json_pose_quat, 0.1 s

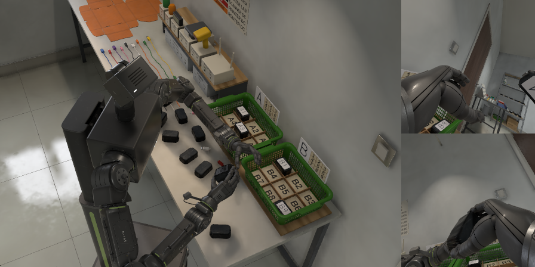R 399 14 1094, -7 98 -16, 77 16 62, 74, tips 12 -3 105, 17 84 105, 3 83 105, -11 82 102, -24 79 90. L 468 137 1030, 27 -95 -15, -85 -17 -50, 66, tips 13 0 105, 18 -79 106, 4 -79 105, -10 -79 102, -23 -80 90. Base. Camera 543 -971 2370, -16 66 -73, 97 25 1
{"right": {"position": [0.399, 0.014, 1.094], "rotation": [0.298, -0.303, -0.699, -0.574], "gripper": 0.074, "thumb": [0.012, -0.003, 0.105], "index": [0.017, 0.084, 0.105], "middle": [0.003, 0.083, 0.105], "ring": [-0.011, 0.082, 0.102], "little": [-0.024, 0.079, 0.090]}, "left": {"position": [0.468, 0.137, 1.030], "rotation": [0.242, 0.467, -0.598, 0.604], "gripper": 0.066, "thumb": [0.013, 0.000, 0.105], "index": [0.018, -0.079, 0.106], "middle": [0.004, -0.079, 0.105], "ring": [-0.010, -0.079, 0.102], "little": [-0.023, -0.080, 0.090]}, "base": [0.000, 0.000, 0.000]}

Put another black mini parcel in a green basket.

{"right": {"position": [0.440, -0.031, 1.079], "rotation": [0.339, -0.341, -0.636, -0.603], "gripper": 0.060, "thumb": [0.013, 0.016, 0.106], "index": [0.017, 0.073, 0.107], "middle": [0.003, 0.077, 0.106], "ring": [-0.010, 0.079, 0.102], "little": [-0.024, 0.078, 0.090]}, "left": {"position": [0.467, 0.079, 1.047], "rotation": [0.320, 0.389, -0.610, 0.612], "little": [-0.023, -0.079, 0.090]}}
